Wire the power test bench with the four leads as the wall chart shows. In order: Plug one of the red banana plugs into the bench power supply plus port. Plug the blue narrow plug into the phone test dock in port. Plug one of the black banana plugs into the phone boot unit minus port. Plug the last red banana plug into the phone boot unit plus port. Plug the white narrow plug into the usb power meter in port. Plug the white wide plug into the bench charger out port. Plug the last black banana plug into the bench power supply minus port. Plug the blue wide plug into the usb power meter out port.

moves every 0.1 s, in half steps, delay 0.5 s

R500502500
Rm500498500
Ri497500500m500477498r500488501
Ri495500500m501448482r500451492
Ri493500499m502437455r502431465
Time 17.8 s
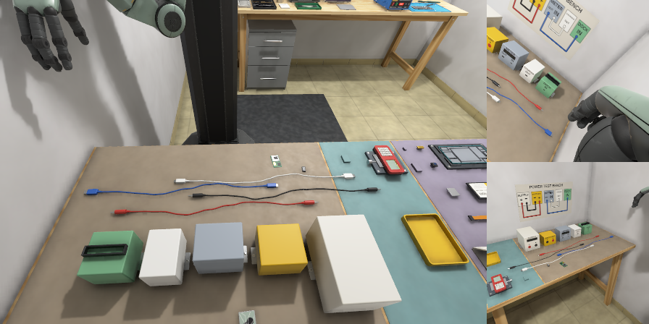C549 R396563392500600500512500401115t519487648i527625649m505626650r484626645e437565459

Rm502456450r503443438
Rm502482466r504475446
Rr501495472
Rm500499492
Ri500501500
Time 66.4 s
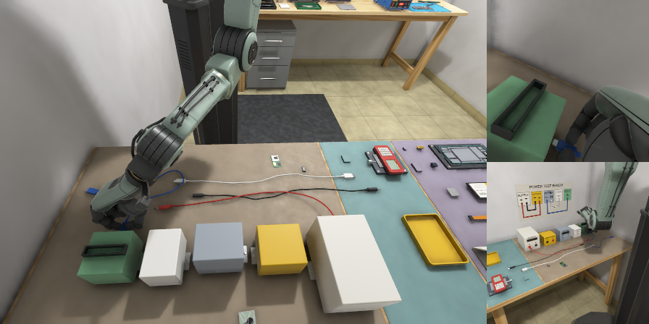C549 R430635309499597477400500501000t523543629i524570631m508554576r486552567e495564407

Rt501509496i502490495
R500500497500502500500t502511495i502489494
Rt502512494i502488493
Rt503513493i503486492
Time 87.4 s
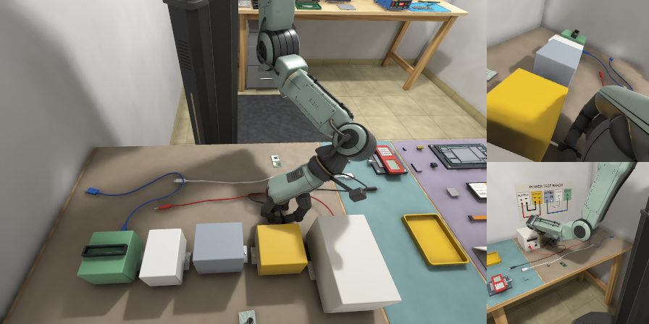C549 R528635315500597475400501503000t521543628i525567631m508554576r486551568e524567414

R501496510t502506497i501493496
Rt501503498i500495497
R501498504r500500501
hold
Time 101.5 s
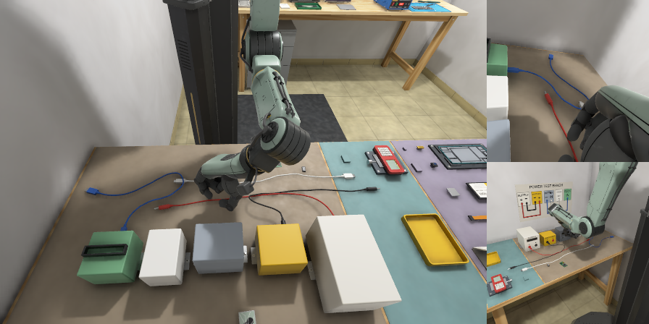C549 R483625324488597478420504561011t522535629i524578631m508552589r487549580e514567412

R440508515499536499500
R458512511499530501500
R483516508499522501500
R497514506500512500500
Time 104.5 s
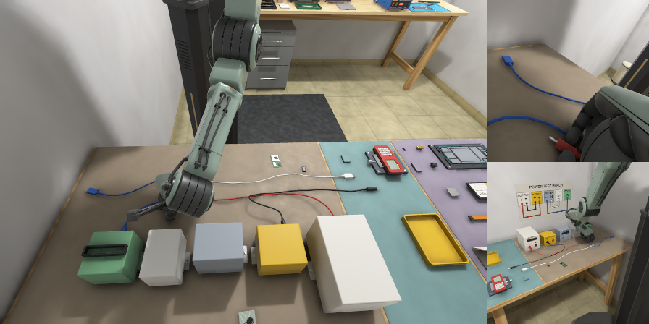C549 R449642327477597492465499594002t522541629i524572631m508552589r486548579e497553384

Rt501507497i501493497m500500496r500500496
Rt501504499i501496499m500500496r500500497
Rt501503499m500500496r500500497
Rm500500496r500500497
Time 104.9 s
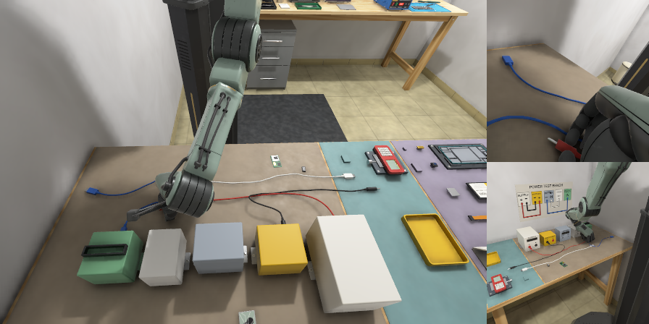C549 R449642327478597492465499594001t522540628i524569631m508552589r486548579e497553385

Rm500500496r500501497
R500496506i500496498m500500497r500501497
R500494506
R498490507m500501498r500501498
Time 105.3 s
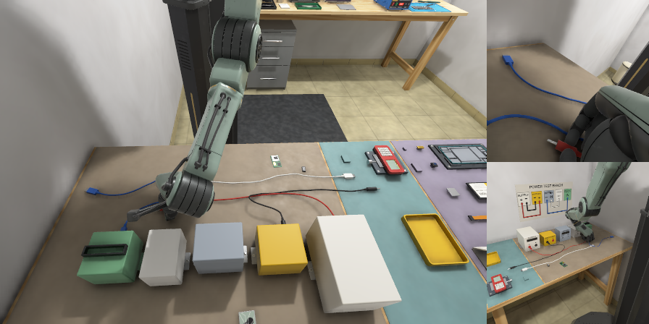C549 R450642327478597492465500593000t522543628i525567630m508552584r487549575e497553384

R498480507499494501500
R500472506496486501500
R501466504496478501500t501504498m500501499r500501499
R501462504497472503500t501506498i501495498
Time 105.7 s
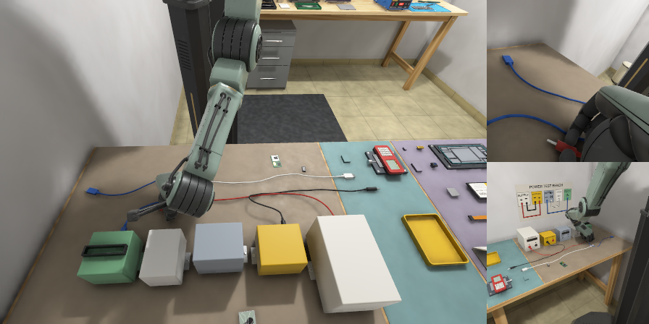C549 R450641327478597492465500594000t522542628i525568631m508552579r486549571e497553385

R513462505497470503500i501494497r500501499
R527462505496466501500t501507497i502493496
R542468505494464503500t501508497i502492496
R551478505494464503500t501509496r500500499
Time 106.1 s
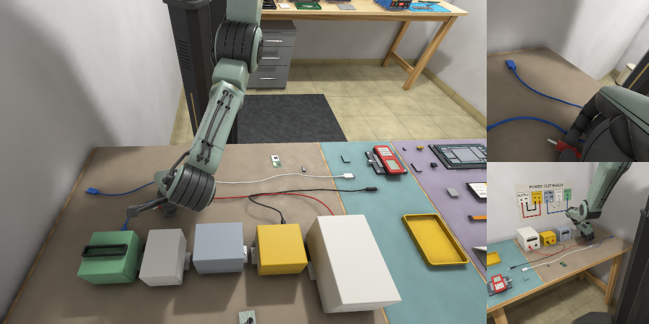C549 R449638327478597490460501592000t522542628i525568630m508553577r486550569e498556390

R556486505494464503500i501492496m500500499
R556492505496464501500
R557496502494464500500
R557496502494464500500
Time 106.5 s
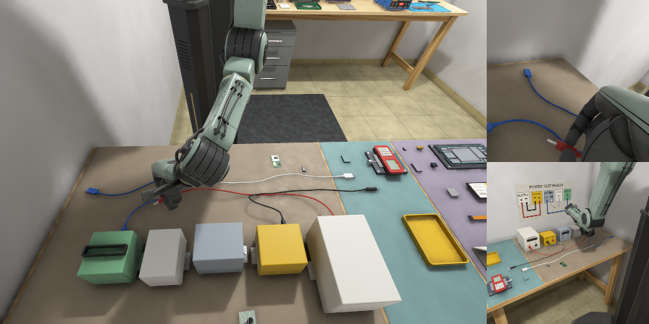C549 R452629327480596482440503580000t522543628i525567630m508554576r486552568e503563402

R556498505494466500500
R556500505494466500500
R556500505493464498500
R558502504494464497500
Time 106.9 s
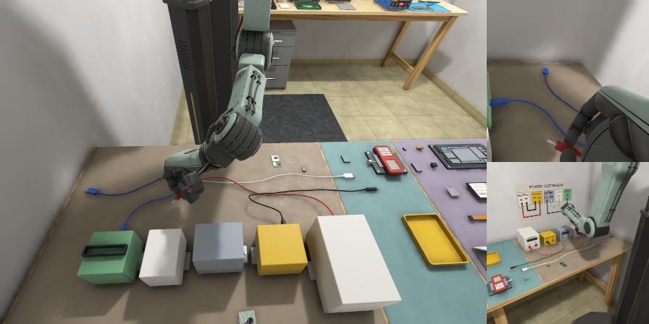C549 R464625327485595474421504561000t522543628i525567631m508554576r486552567e509568416

R557502502494464497500
R557502502494464497500
R557504502494464497500
R557506502494464497500
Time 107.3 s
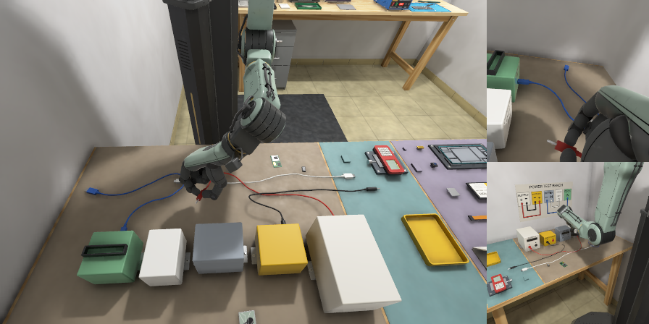C549 R477624327492594468408506538000t522543628i525567631m508554575r486552567e511571427

R555506501494464497500
R554508499496464496500
R552514498496464496500
R550520492496464496500
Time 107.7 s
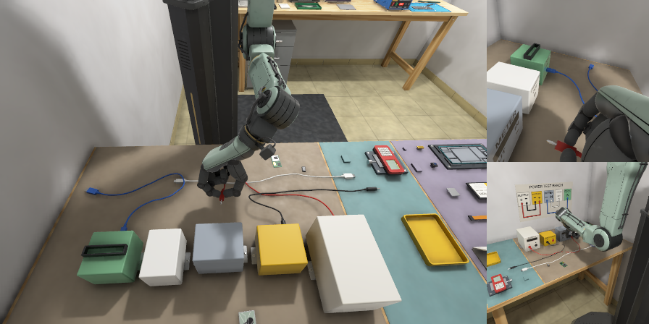C549 R491624327503593464401508511000t522543628i525567631m508554575r486552567e512572438

R533530489496466496500
R513536485496466496500
R502530487496472496500
R498520491496480496500
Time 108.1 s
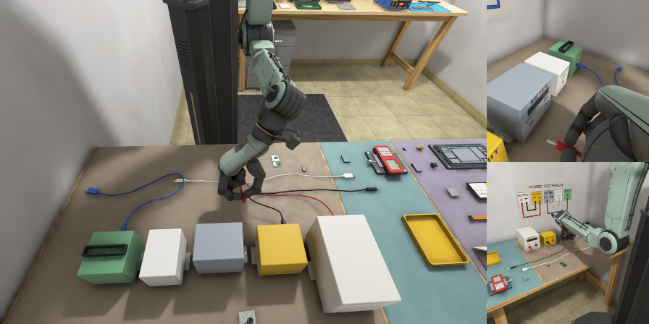C549 R504626326515592464402510483000t522543628i525567631m508554575r486552567e511572445

R496510498497490497500
R497504503
R500500503500500500500t503507497i501493497
Rt502504498i500496498
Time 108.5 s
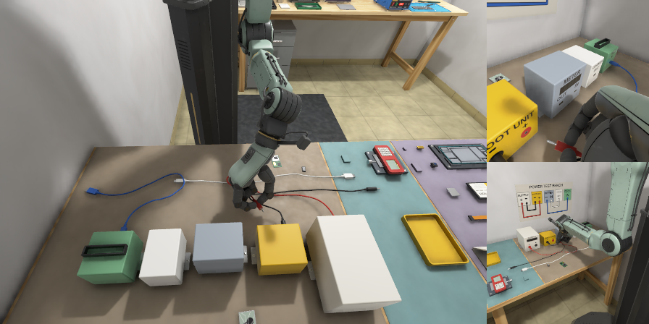C549 R512632324527591467410511458000t522543628i525567631m508554575r486552567e511572447

R499500501t501504499
Rm500500501r500500501
hold
R501502501500504500500t501507497i501493497
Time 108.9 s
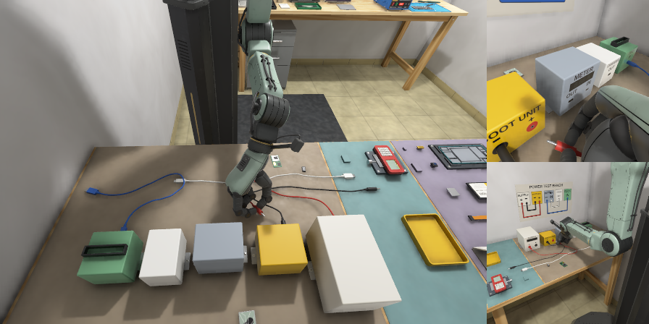C549 R512634322532590469415512449000t522543628i525567631m508554575r486552567e511572448

R503502500504508502500
R507502499508516503500
R510502496510524505500r500500499
R514504495513528505500t501508496i501492495
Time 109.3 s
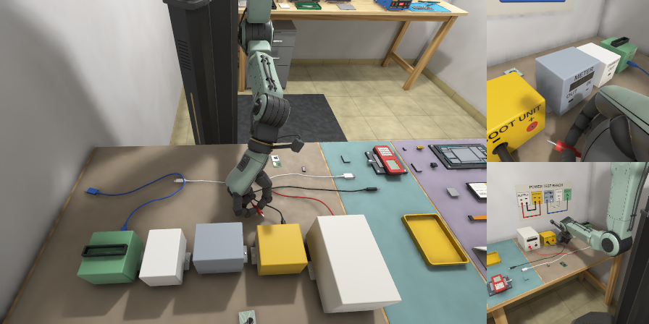C549 R512634322532590469415512449000t522543629i525567631m508554576r486552567e511572448

R513502493513530505500t502510496i502490495
R512502492514530503500t502511495i502489494m500500499
R510502491514528503500t502513494i503488493
R507502490515528502500t502514493i503486492
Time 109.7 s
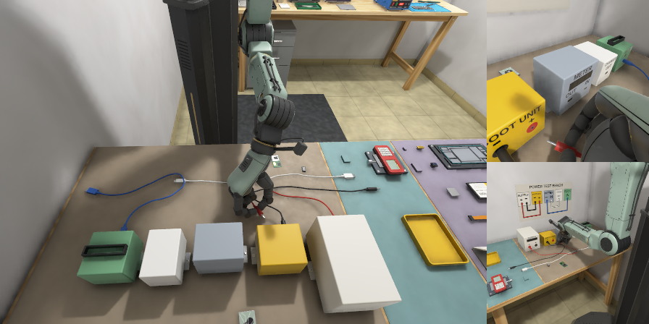C549 R512634322528591470411513455000t522543629i525567631m508554576r486552568e511572445

R505500490514530501500t502515492i502485491
R503498489511524500500
R502498493508516500500
R500500497506508500500t502512494i499488493
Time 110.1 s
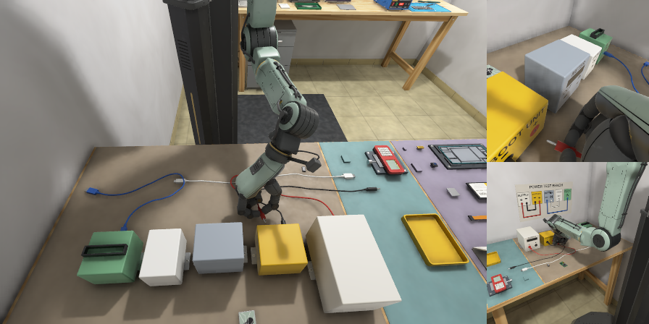C549 R515635320519594473403513478000t522543629i525567631m508554576r486552567e513572434

R499500499t502508496i498492496
Rt502507496i498493496
hold
Ri501493496
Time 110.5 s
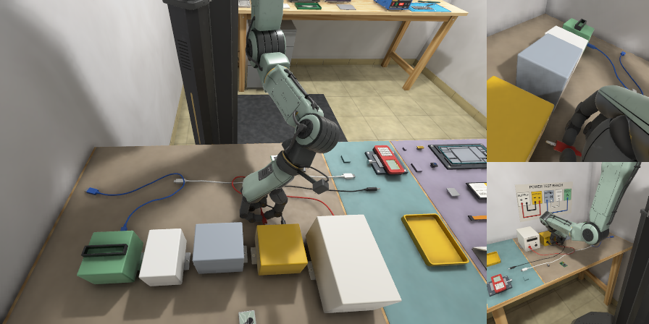C549 R516635317513597479401513499000t522544629i528566631m508554575r486552567e517569421

hold
hold
R501500501
R500500500
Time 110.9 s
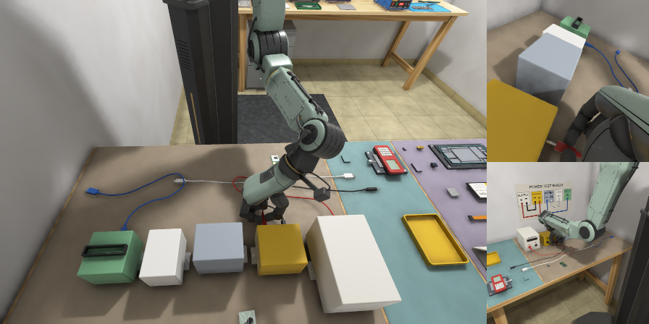C549 R516635316512597481401513503000t522543629i525567632m508554575r486552567e518569417

R500500497
R500500497
R500500497
R499500499
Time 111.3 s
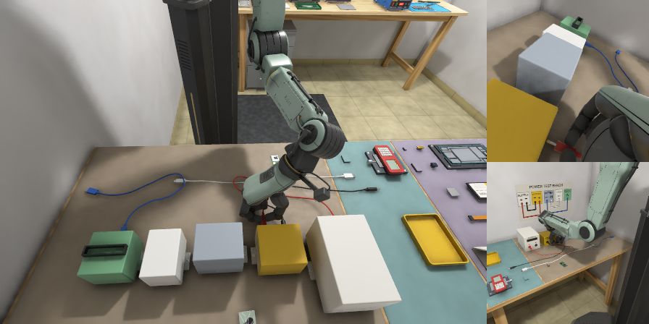C549 R516635316512597481401513503000t522543629i524567631m508554575r486552567e518569417

R499498499
R500498497t502508496i502492495
Rt503510495i502491494
Rt503511495i502489494
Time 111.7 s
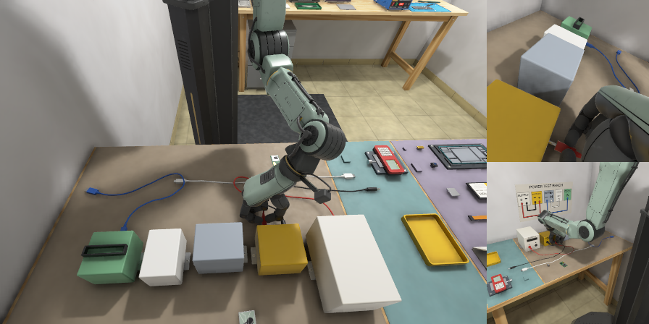C549 R516635315512597481401513503000t522543629i524567631m508554575r486552567e518568416

Rt503513494i502488493
Rt504514493i503487492
Rt504515492i503486491
R500498500
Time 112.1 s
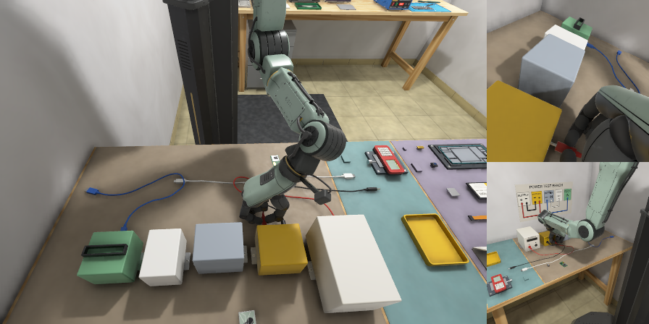C549 R516635315512597481401513503000t521543629i525567631m508554575r486552567e518568416

R501498501i499485491
R500500506
R500498508i501486491
R498498510t502510495i500490494
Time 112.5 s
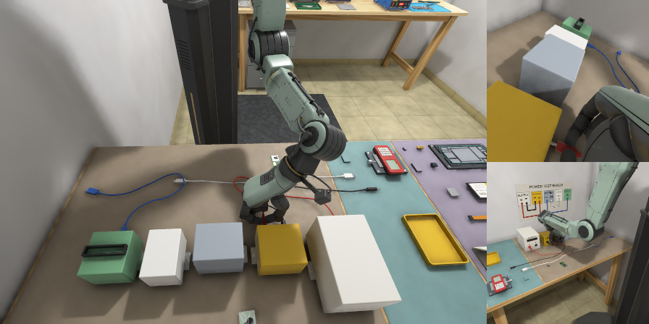C549 R516635315512597481401513503000t522544629i526567631m508554575r486552567e518568416

Rt501507497i498493496
Rt502507497
hold
hold
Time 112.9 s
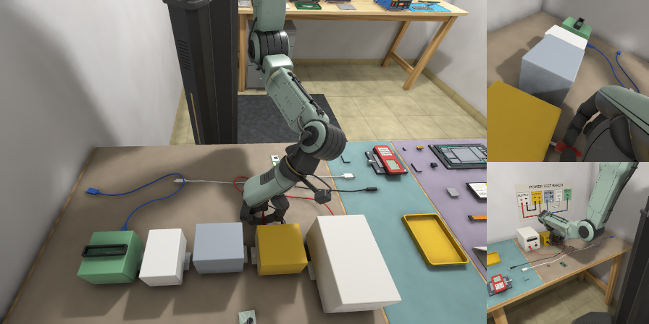C549 R516635315512597481401513503000t522544629i527567631m508554575r486552567e518568416

R501500501
R504498502
R503498500
R501498499
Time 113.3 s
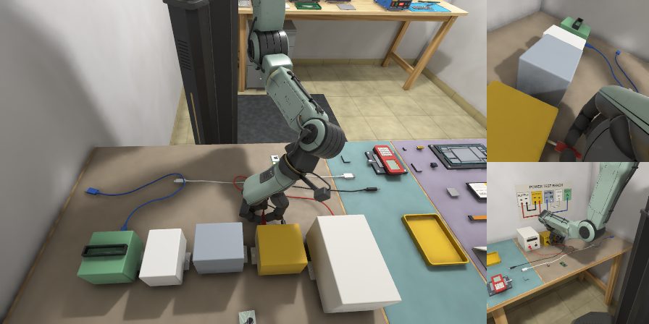C549 R516635316512597481401513503000t522543629i524567631m508554575r486552567e518569417

hold
R500500500
R499500499
hold
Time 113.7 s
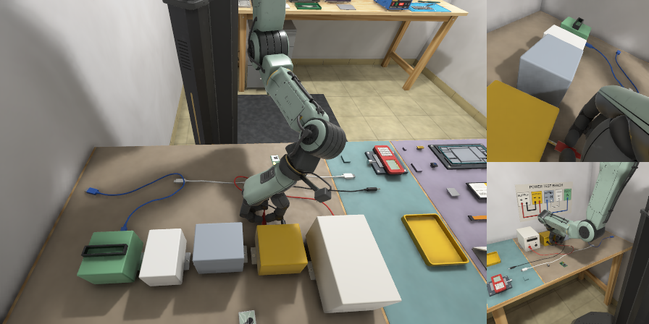C549 R516635316512597481401513503000t523543629i524567631m508554575r486552567e518568417

R499500499t502509496i502492495
R500500497t502510495i502490494
Rt502511494i502489493
Rt503513493i503487492
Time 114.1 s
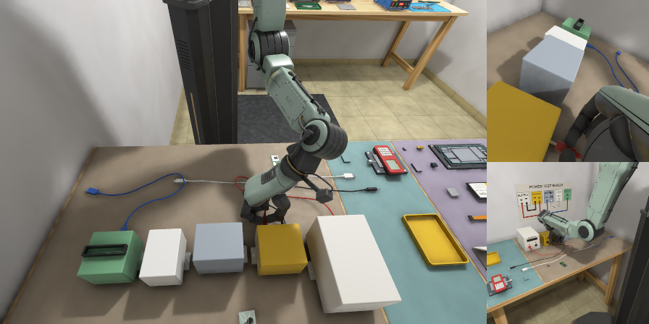C549 R517634315512597481401513503000t523543629i524567631m508554575r486552567e518568416

Rt503514493i503486492
Rt503515492i502485490
Ri497484489
hold
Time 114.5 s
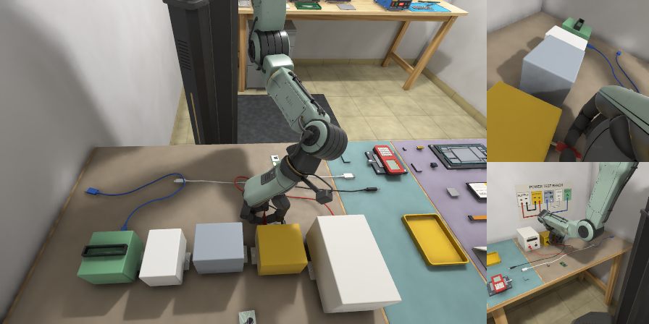C549 R516634315512597481401513503000t522544629i525567631m508554575r486552567e518568416

Rt504510495i501489493
Rt503506497i500493495
hold
Ri501493496
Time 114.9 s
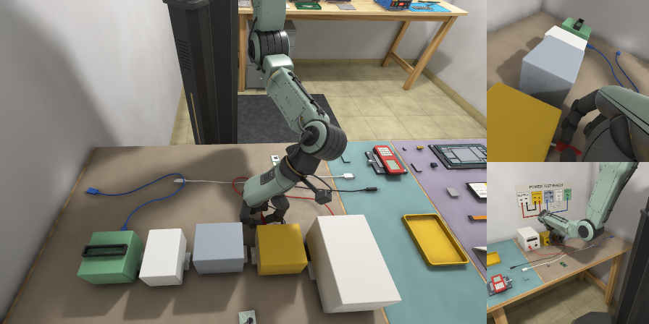C549 R516634315512597481401513503000t521544629i529567632m508554575r486552567e518568415

Rt503507497
Rt504509496i502491495
R499502501
R497502500t503510496
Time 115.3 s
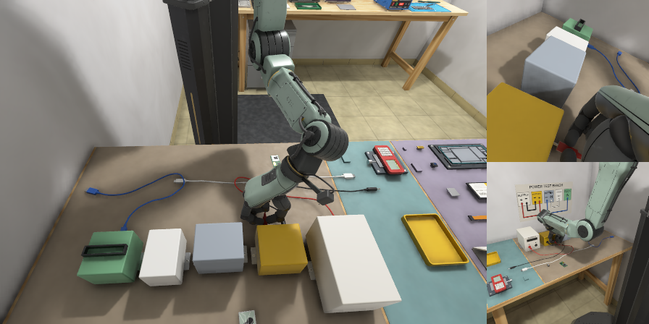C549 R517634314512597481401513503000t521543629i524567631m508554575r486552567e519568415

Rt503511495i502489494
R499502499t503513494i502488493
R499502496t503515493i502486491
R500500494t503517491i503484489
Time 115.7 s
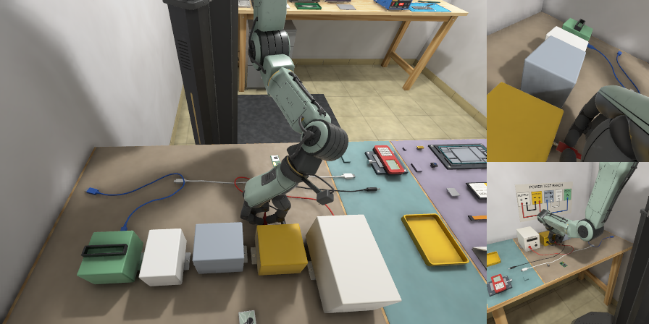C549 R517634314512597481401513503000t522543629i525567631m508554575r486552567e519568415

R500498494t503518490i501481487
R503498492t504519488i499479485
R502500493t506520488i503480486
R500500492i504480487
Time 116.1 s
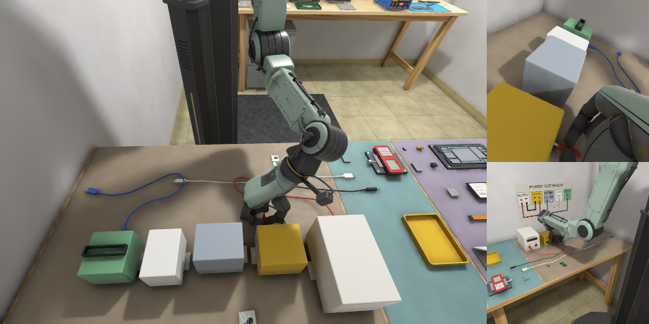C549 R516635314512597481401513503000t523543629i525567631m508554575r486552567e519568415

R500500492
R502500493
R500500492
R502500490
